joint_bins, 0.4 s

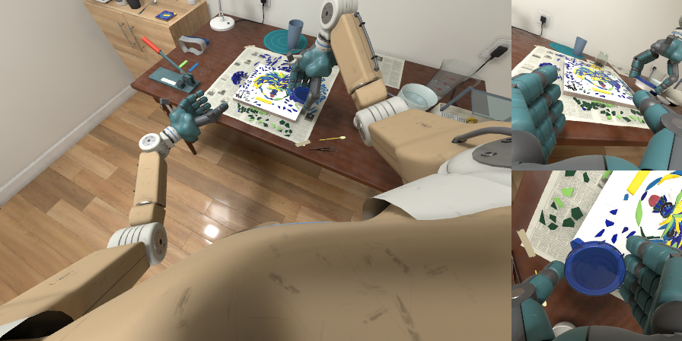R joints 39 36 76 39 -111 18, 598 -400 122, 4 8 -100, 98 -21 3, 88, tips 0 -61 180, 43 52 184, 14 52 184, -14 52 184, -43 52 184. L joints 23 2 68 94 -54 22, 650 -23 116, 50 -87 0, -79 -45 41, 111, tips 0 70 180, 43 -66 183, 14 -66 183, -14 -66 183, -43 -66 183. Torso joints 485. Camera 89 -22 612, 42 -14 -90, -31 -95 0

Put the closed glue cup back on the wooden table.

106 152 142 145 132 68 119 128 128 128 128 128 128 128 128 128 128 128 128 128 128 128 128 128 128 128 128 128 180 128 128 128 128 128 128 128 128 128 128 128 128 128 128 128 128
